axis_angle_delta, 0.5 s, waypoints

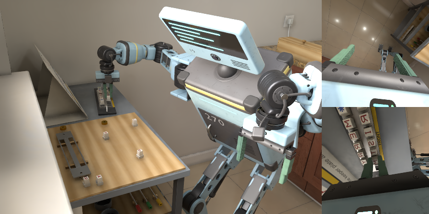R 247 -613 55, 3 4 -100, -88 47 -1, 15. L 421 323 229, 0 0 -100, 0 -100 0, 110. Base. Camera 1056 626 697, -62 -65 -43, -74 68 3

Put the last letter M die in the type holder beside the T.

right position: 0.0 0.1 -1.3; gripper: 0.0
left position: 0.0 0.0 0.0
base: -0.1 0.0 0.0
